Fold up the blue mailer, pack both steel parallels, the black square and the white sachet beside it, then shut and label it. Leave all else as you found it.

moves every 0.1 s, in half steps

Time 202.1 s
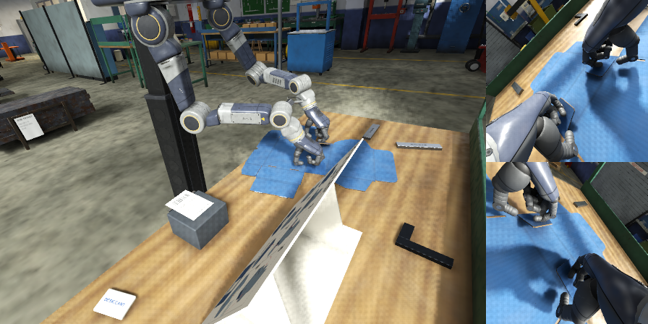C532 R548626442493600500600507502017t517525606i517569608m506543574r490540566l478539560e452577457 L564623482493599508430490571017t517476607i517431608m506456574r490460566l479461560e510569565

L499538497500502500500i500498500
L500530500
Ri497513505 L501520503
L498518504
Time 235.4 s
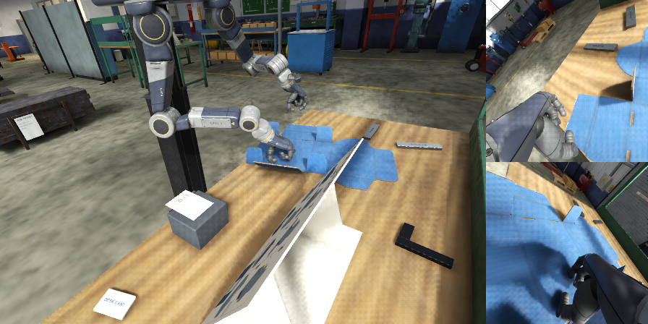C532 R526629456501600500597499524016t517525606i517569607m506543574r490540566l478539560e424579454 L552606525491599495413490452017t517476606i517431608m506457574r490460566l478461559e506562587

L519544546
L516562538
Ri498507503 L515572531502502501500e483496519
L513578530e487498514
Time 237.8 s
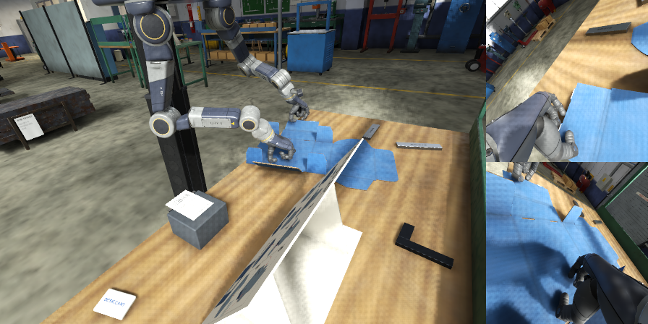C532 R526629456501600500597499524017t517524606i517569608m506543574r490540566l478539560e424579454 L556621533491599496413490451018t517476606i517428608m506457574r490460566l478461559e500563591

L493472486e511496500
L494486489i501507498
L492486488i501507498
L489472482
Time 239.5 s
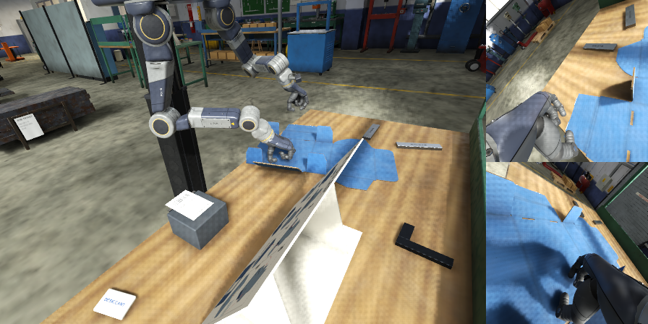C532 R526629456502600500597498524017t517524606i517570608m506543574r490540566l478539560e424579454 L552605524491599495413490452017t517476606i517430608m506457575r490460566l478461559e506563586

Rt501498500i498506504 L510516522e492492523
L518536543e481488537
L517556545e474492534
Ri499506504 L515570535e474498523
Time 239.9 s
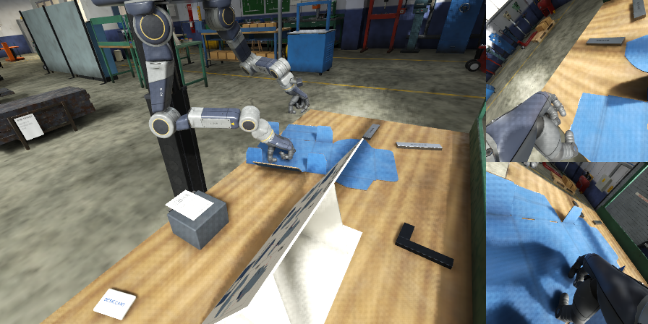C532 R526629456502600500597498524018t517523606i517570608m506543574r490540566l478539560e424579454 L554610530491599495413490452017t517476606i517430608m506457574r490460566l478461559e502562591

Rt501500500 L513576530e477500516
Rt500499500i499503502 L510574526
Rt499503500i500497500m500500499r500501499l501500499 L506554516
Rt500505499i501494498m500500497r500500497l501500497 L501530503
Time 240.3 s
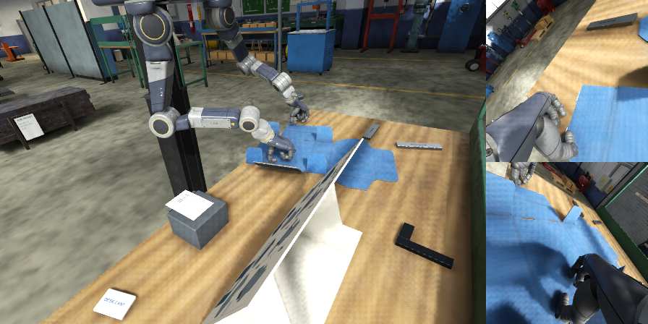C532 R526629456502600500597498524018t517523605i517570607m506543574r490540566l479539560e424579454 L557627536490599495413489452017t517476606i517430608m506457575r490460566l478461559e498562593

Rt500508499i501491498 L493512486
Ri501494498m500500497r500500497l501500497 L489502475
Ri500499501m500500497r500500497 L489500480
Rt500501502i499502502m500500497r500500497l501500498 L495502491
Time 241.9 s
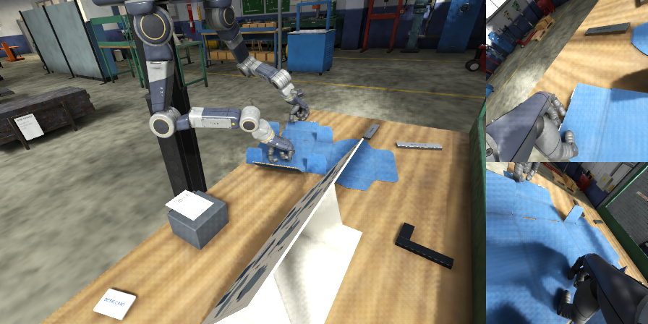C532 R526629456501600500597499524011t516528604i518565605m506543571r490541564l478540558e424579454 L556622532491599495413489452018t517476606i516428609m506457574r490460566l478461559e499564591

Rr500500501 L492482488e511496500
L491470485i501508497
Rm500500501 L493478486
L494490489i501507497
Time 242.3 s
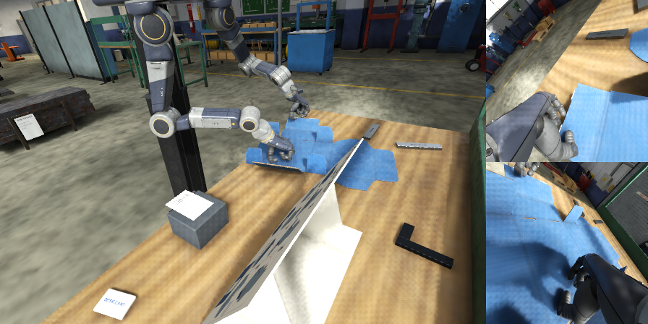C532 R526629456501600500597499524011t516528604i518565605m506543572r490541565l479539558e424579454 L556618531491599495413490452017t517476606i517431608m506457575r490460566l478461559e500563591

L491480485
L489468482
L490478484
L495488491i500500501
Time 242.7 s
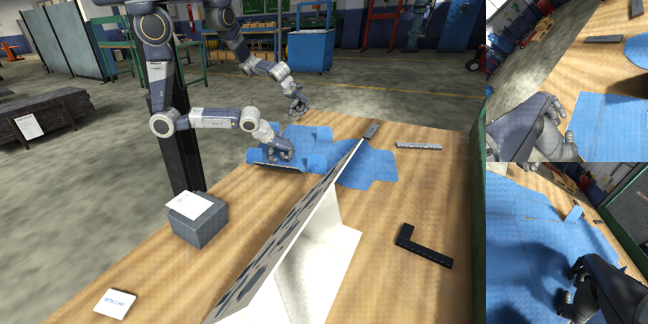C532 R526629456501600500597499524011t516528604i518565605m506543573r490541565l479539558e424579454 L554614529491599495413489453014t517476606i518436605m506457574r490460566l478461559e501563590

L496480489i499495502
L492470483i499495502
L492478488
L496490494
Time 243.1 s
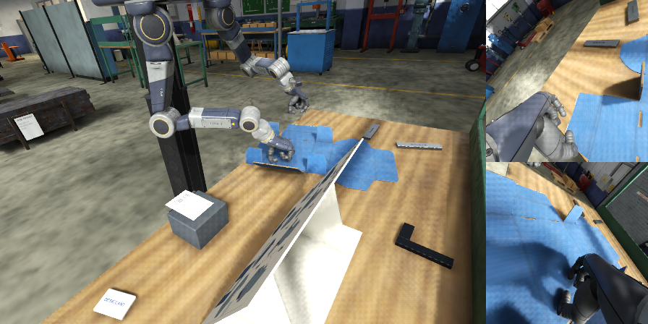C532 R526629456501600500597499524011t516528604i518566605m506543573r490541565l479539558e424579454 L553609526491599495413489453016t517476606i517431607m506457574r490460566l478461559e503564588

L494482489i500499500
L491472481
L493480486
hold
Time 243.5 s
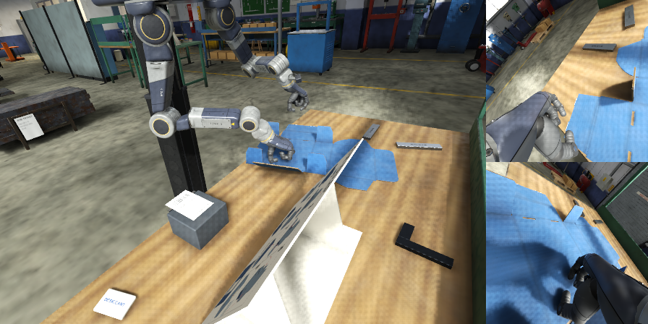C532 R526629456501600500597499524011t516528604i518566605m506543573r490541565l479539558e424579454 L552605524491599495413489453017t517476606i517430608m506457574r490460566l478461559e505564585

hold
hold
L491482485500508500500e514494498
L483462470500516500500e526490492
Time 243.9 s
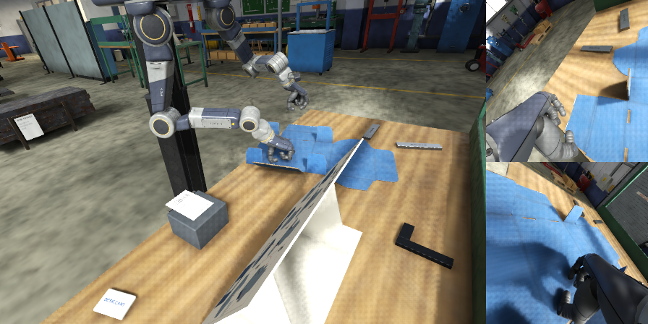C532 R526629456501600500597499524011t516528604i518566605m506543573r490541565l479539558e424579454 L551602521491599495411489456017t517476606i517430608m506457575r490460566l478461559e506563585

L477456459500526500500e530490487
L475460449500532500500e532490484
L472464441500532500500e535492470
L469472433500528500500e536494459
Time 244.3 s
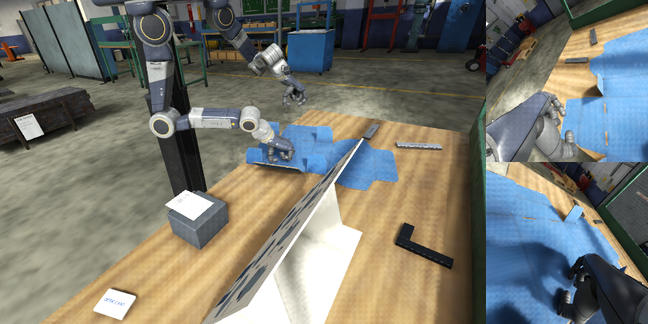C532 R526629456501600500597499524012t516528604i518566605m506543573r490541565l479539558e424579454 L546594510490599498403490477017t517476606i517430608m506457575r490460566l478461559e513561581

L467482428500524500500e533498447
L472492435500518500500e525500450
L496500494500502500500e502500496
L523504556498488499500e476498548
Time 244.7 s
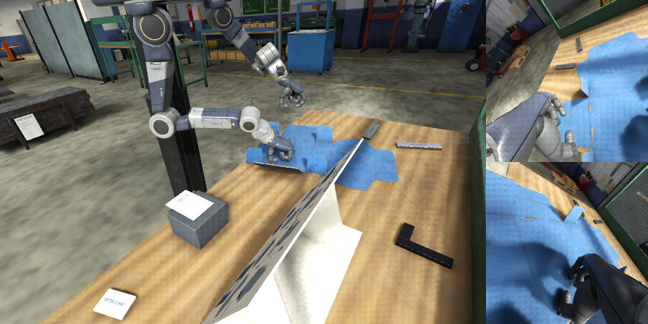C532 R526629456501600500597499525012t516528604i518566605m506543573r490541565l479539558e424579454 L543593503490599499402490484017t517476606i517430608m506457575r490460566l478461559e518561573

L533514583498482499500e460498570
L532516580500486500500e460496565
L521492560500506500500e476484559
R494508499 L510468535500526500500e492472556
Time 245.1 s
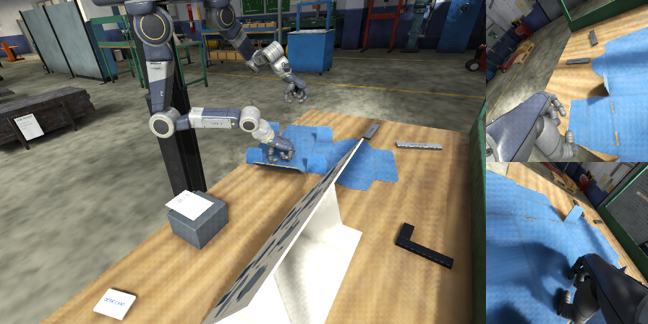C532 R526629456501600500597499524012t516528604i518566605m506543573r490541565l479539558e424579454 L549592519490599498402490483017t517476606i517430608m506457575r490460566l478461559e510559588

R494488499 L492472512498540495500e490470552
R496466500 L477488496497546488500e480470555
R498448499t500498501m500500501r500500501l500500501 L468494492496548485500
R497446501499502502500 L467494492495548487500
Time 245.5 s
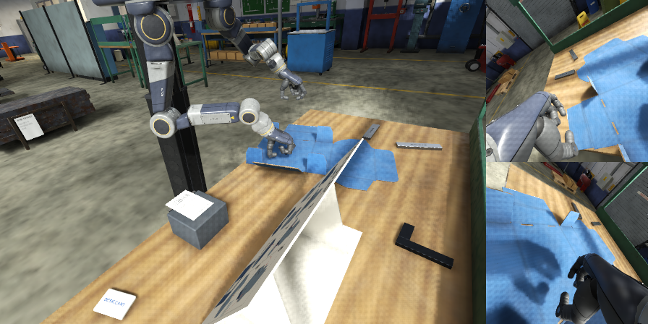C532 R526621456500600500597500524016t517525606i517569608m506543574r490541565l478539559e424579454 L545590518498600498402498518017t517476606i517430608m506457575r490460566l478461559e507552600

R497452501499504508500 L469496490495548487500
R500458500499504513500 L471496491495550487500
R504464502498506519500 L471496491494550489500
R503470503498508523500 L469498490494548489500
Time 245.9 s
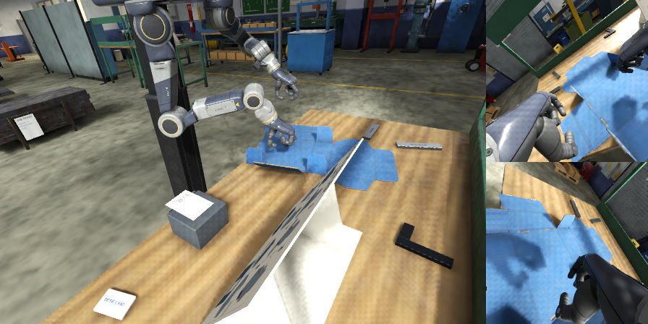C532 R526613456489599499597511520017t517524606i517569608m506543574r490541566l478539559e431579456 L539589516506600494416508553017t517476606i517430608m506457575r490460566l478461559e502542611

R500472504497508525500 L465500491494548489500
R498472504495508526500 L462502492493550490500e502428534
R501472503495508526500 L455508493496550494500e515428524
R501474503497510527500 L449514492497550497500e526432512
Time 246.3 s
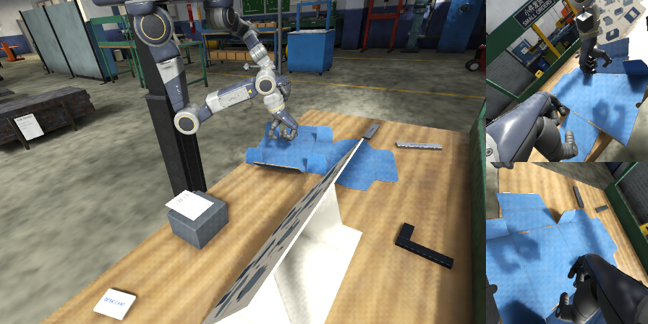C532 R525607457472596497595528514017t517524606i517569608m506543574r490541566l478539559e444579459 L532590514509599488439515578017t517476606i517430608m506457575r490460566l478461559e502528618

R501474503497510527500 L444518492498550499500
R502474501497508525500 L442520493500550500500
R500474500497508525500 L440522493500550500500
R499476502496508524500 L444520492499548502500
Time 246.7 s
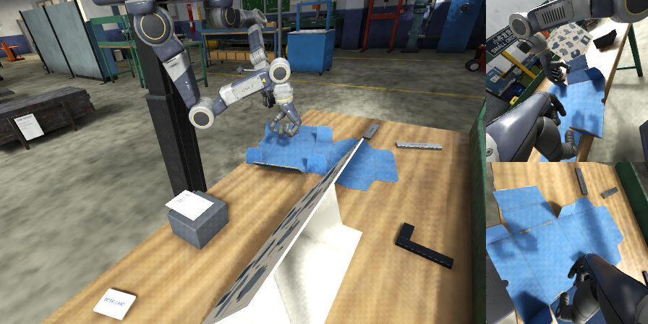C532 R525601457451587498587549506017t517524606i517569608m506543574r490541566l478539559e457575461 L518595513504599485477516596017t517476606i517430608m506457575r490460566l478461559e512515616

R499484502498506514500 L467512496499530502500
hold
R496498498500500500500
hold
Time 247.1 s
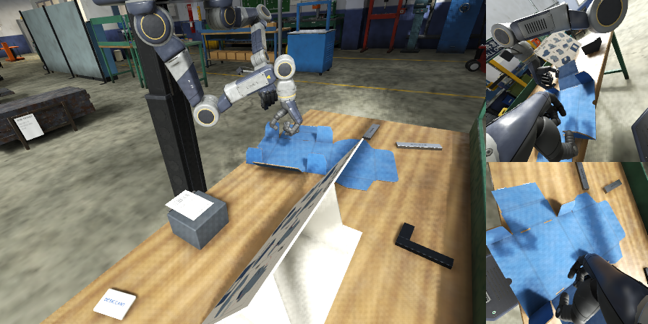C532 R525599458447585498585553504017t517524606i517569608m506543574r490541566l478539559e461574462 L515596512502599484485516598017t517476606i517430608m506457575r490460566l478461559e517511613

L496498498
R498500499
R496490498499506493500 L510490502502490501500
R493472497496516480500 L534476513507472503500
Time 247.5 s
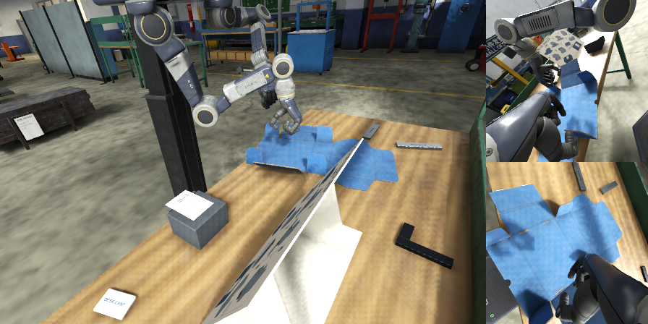C532 R525598458451587499587549500017t517524606i517569608m506543574r490541566l478539559e460574462 L517594513502599486479514597017t517476606i517430608m506457575r490460566l478461559e516511614

R489466495494528469500 L553474524510456507500
R487476494494536460500 L568486529511442509500
R488496492495532458500 L579498534513434510500e486522507
R492516494496520461500 L586502534515432511500e502526496
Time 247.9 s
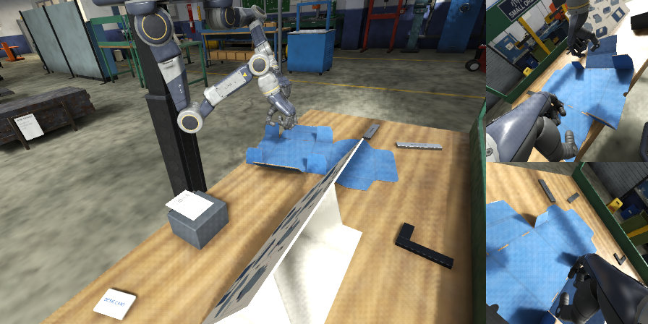C532 R524595457479598503595522477017t517524606i517569608m506543574r490541566l478539559e447578460 L533592521498600495438503579017t517476606i517430608m506457575r490460566l478461559e512511616

R495538496497498468500 L587506535515432511500e510534487
R497560497498472475500 L584510533516430509500e517544481
R499578497500456480500 L570522529514430508500e520558474
R500588496499448487500 L553536524508430506500e514572469
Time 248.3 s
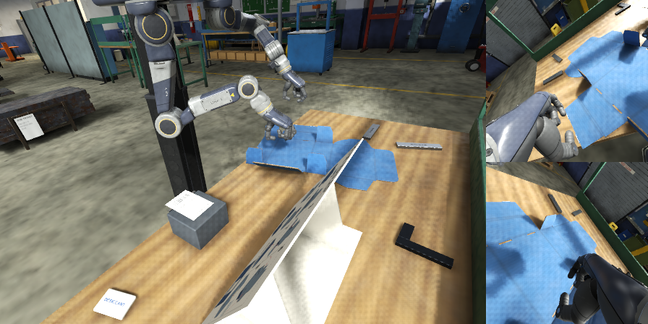C532 R525609456495600500600505499017t517524606i517569608m506543574r490541566l478539559e428579455 L550596528491600502407491536017t517476606i517430608m506457575r490460566l478461559e515520613

R500594496500452491500 L535552520505428502500e506586463
R499598497501464492500 L519566515504428502500e497594457
R498582499501476494500 L510578511502430501500e491596452
R497548497 L508580512503432499500e487588450
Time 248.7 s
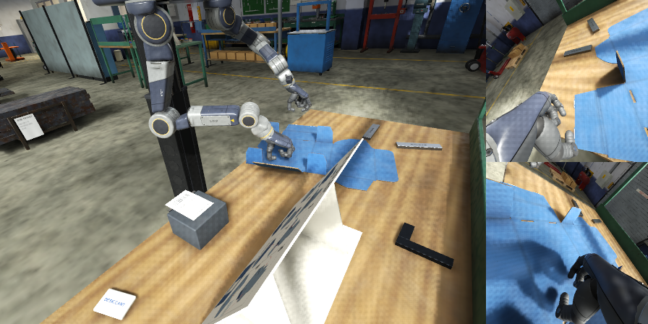C532 R525627456500600500597500523017t517524606i517569608m506543574r490541566l478539559e424579454 L555611532489599498402488482017t517476606i517430608m506457575r490460566l478461559e514540605

R498524499 L509582515503440499500e483574455
R497518501 L510584522501452498500e480558462
R497516501 L506570520501468498500e483540475
Ri500501501 L502544510
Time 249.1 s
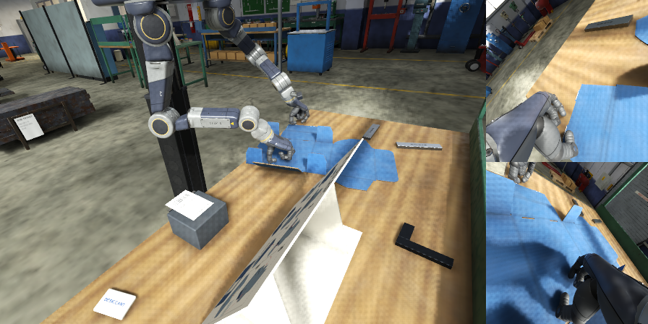C532 R526629455501600500597499523017t517524605i517569607m506543574r490541566l478539559e424579454 L557627536490599495413489453017t517476606i517430608m506457575r490460566l478461559e510552597

Rt500500501 L499522493500498500500
L494508480
Ri500502502 L490500478
Rt500500502i499502502 L491500481
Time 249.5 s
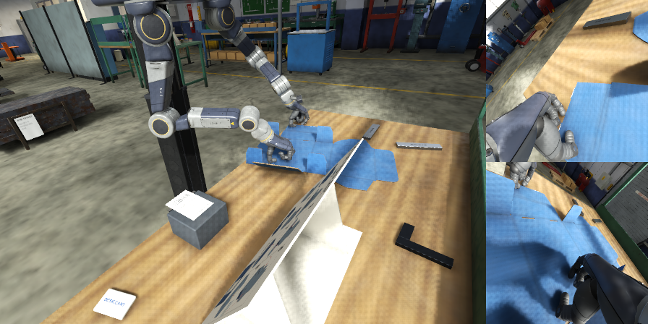C532 R526629455501600500597499523016t517524605i517569607m506543574r490541566l478539559e424579454 L556629533491599495413490452018t517476606i517428608m506457575r490460566l478461559e510555594

L494494484
Rt500500502 L495480487i500504500
Ri499503502 L497468488
R496516500 L495466487i501507498
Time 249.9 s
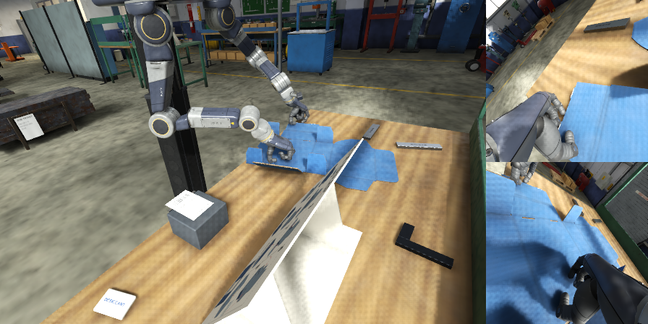C532 R526629455501600500597499523016t517524606i517569607m506543574r490541566l478539559e424579454 L556624532491599495413490452020t517476606i516426609m506457575r490460566l478461559e511555594

Ri499503503 L493466486i501508498e511490500
Rt500500502 L494462484i501509497e513488501
L491460481e512492499
Ri499504503 L488458477i501509497
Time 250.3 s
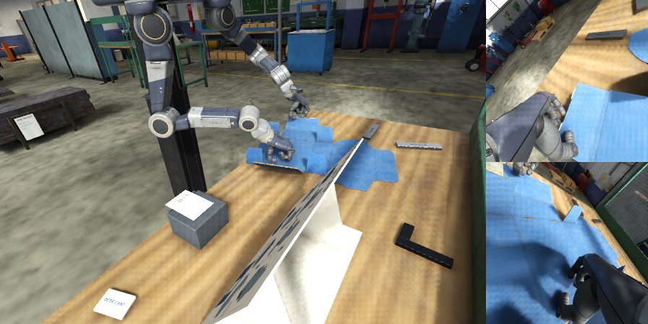C532 R526629455501600500597499523016t517524606i517568607m506543574r490541566l478539559e424579454 L555616530491599495413490452018t517476606i517429608m506457575r490460566l478461559e513553594

L487458475i501509497
Rt501500502 L489458475i500503499
Ri499505503 L490460478i499496501
L491462476
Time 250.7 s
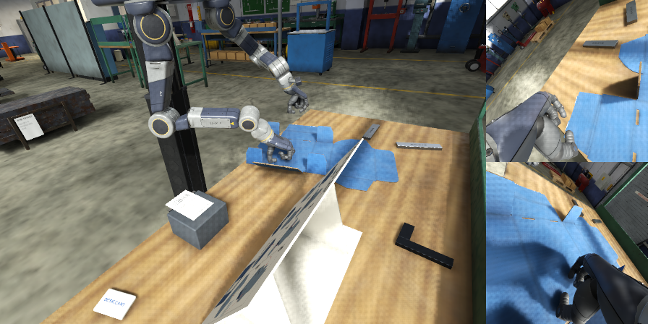C532 R526629455501600500597499523016t517524606i517569607m506543574r490541566l478539559e424579454 L552607525490599495413489453016t517475606i517433607m506457575r490460566l478461559e515553591

L492472479
L496486489
hold
Ri499506503 L500500500
hold
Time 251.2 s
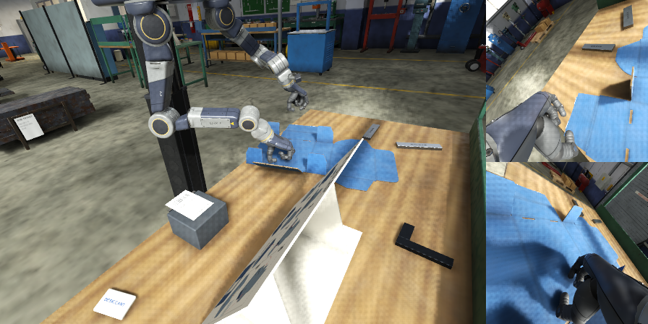C532 R526629455501600500597499523016t517525606i517569607m506543574r490541566l478539559e424579454 L552604523490599495413489453017t517476606i517431607m506457575r490460566l478461559e517553589

L506510511
L516526533e487488529
Rt501499502 L520544544e481488533
L518562539e478498525
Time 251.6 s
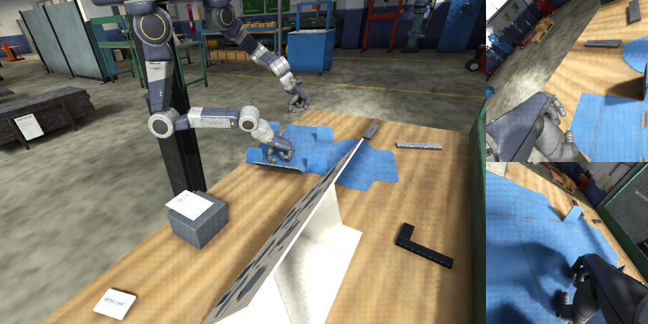C532 R526629455501600500597499523016t517525606i517569607m506543574r490541566l478539559e424579454 L554610529490599495413489453017t517476606i517431607m506457575r490460566l478461559e514552594

L515574531e478506514
Ri498507503 L514580528501500498500e481510509
L510568522e486510502
L504542511
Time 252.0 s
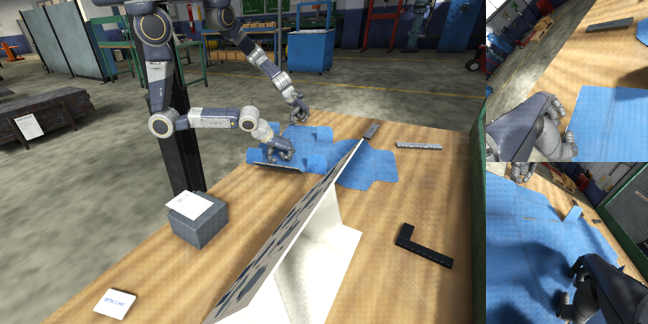C532 R526629455501600500597499523016t517525606i517569607m506543574r490541566l478539559e424579454 L557626535491599495412490453017t517476606i517431607m506457575r490460566l478461559e510553596

L498520495
L493506481
Rt501498502 L492500479i500499501
L495500487
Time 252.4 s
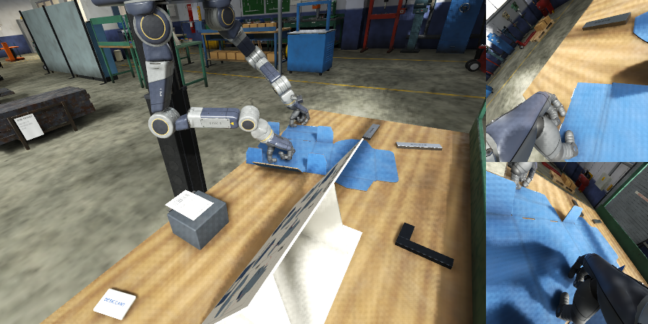C532 R526629455502600500597499523016t517525606i517570607m506543574r490541566l478539559e424579454 L557629533491600496413490453017t517476606i517430607m506457575r490460566l478461559e510555594

L496502489
L496502489
L495502487
Li500502500
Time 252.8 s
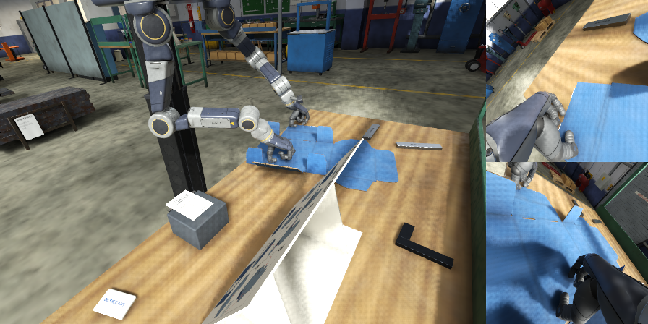C532 R526629455502600500597499523017t517525606i517570607m506543574r490541566l478539559e424579454 L556629533492600496413491452018t517476606i517428608m506457575r490460566l478461559e510556593

L496494489i500503500
L496482489i500504500
L498478490i501506499
L497486492
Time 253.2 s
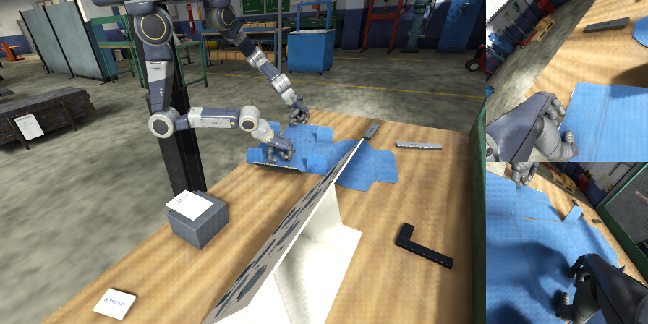C532 R526629455501600500597499523017t517524606i517570607m506543574r490541566l478539559e424579454 L556626532491600496413490452019t517476606i516427609m506457575r490460566l478461559e510555593

L495488491i501507498
Rt502498502 L494478489i501508497
L494478489
L496488489i502509496
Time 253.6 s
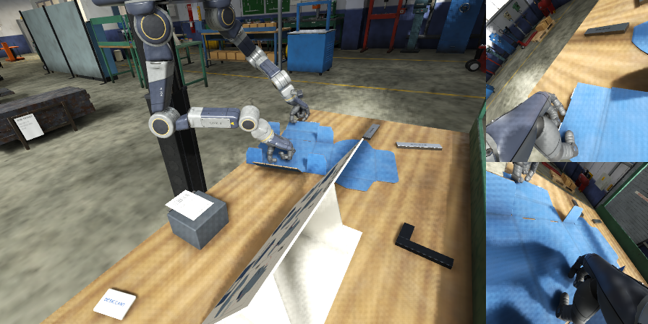C532 R526629455501600500597499523017t517524606i517570607m506543574r490541566l478539559e424579454 L556622532491600496413490452019t517476606i516428609m506457575r490460566l478461559e511555594

L494488489e509494500
Ri499505504 L491474485i501509497e511492500
L491474485i501509497e507494499
L492486488
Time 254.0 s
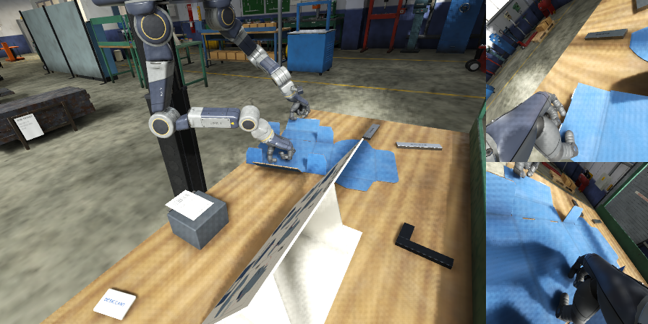C532 R526629455501600500597499523017t517524607i517570608m506543574r490541566l478539559e424579454 L556619531492600495413490452017t517476606i517430608m506457575r490460566l478461559e512553594

L492488488
Rt502499501 L490474482i501506498
L490470482
Li501504499
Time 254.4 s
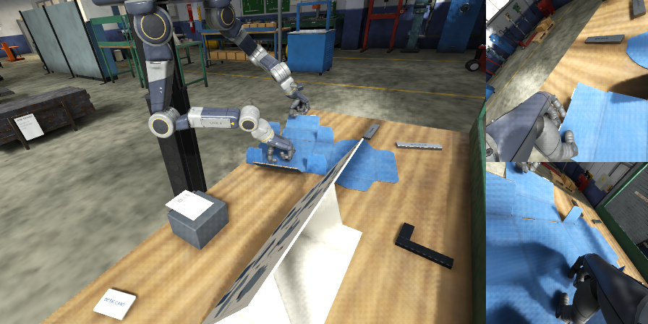C532 R526629455502600500597498523017t517524607i517569608m506543574r490541566l478539559e424579454 L555613529491600495413490452016t517476606i517433606m506457574r490460566l478461559e513553593

Rt502500501 L492488488
L489474482i500503499
L489472480i500502500
Ri498506503 L492486488
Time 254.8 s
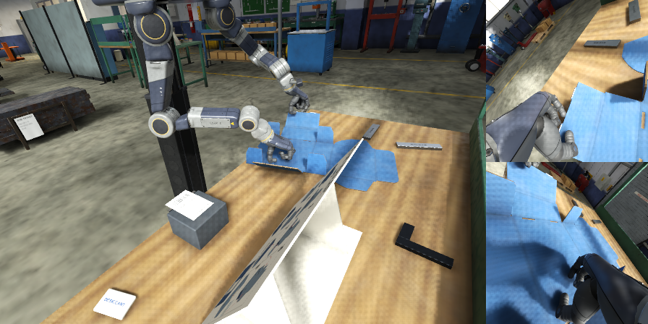C532 R526629455502600500597498523017t517524607i517569608m506543574r490541566l478539559e424579454 L554610527491600495413490452016t517476606i517433607m506457574r490460566l478461559e515553592

L492488488
L489476480i500502500e517498488
Rt502500501 L488474477i500501499
Li500501499
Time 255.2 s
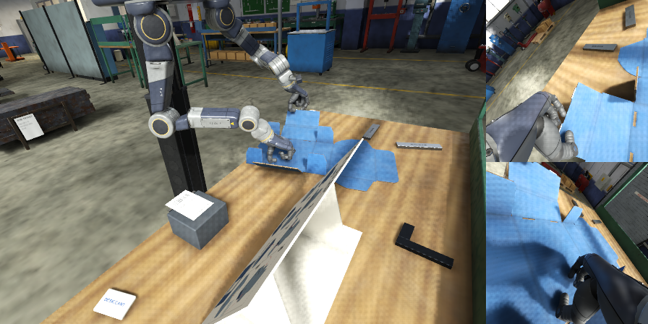C532 R526629455502600500597498523017t517524606i517569608m506543574r490541566l478539559e424579454 L553605524491600495413490452016t517476606i517432608m506457575r490460566l478461559e517553590

hold
Rt502501501i499506503 Li500501500
hold
Li500501500
